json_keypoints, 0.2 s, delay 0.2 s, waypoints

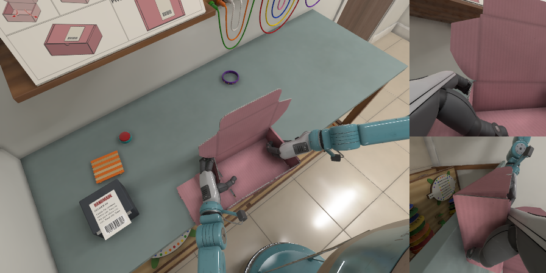R 474 -143 821, 71 -9 -70, 10 99 -3, 4, tips 15 35 124, 21 55 122, 5 55 123. L 505 62 823, 31 -78 -54, -91 -7 -41, 84, tips 30 -2 125, 21 -101 126, 4 -101 125. Base. Camera 278 277 1547, 43 -29 -86, -58 -81 -2
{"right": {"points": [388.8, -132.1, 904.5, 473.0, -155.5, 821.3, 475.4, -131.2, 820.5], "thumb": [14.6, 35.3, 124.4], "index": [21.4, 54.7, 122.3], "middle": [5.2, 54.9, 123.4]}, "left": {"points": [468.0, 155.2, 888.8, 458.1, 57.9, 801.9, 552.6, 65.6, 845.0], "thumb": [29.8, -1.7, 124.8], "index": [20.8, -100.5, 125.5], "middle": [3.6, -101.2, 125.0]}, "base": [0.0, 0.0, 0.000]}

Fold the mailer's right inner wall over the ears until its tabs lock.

{"right": {"points": [388.1, -137.1, 896.5, 474.7, -159.3, 815.2, 477.0, -132.0, 814.8], "thumb": [14.8, 35.2, 124.3], "index": [22.4, 56.7, 122.3], "middle": [5.2, 56.9, 123.4]}, "left": {"points": [463.7, 148.2, 870.4, 463.5, 56.2, 781.6, 542.6, 60.5, 821.1], "thumb": [-7.9, -1.8, 120.5], "index": [23.1, -88.9, 128.1], "middle": [3.6, -101.0, 125.0]}, "base": [0.3, 0.2, 0.000]}
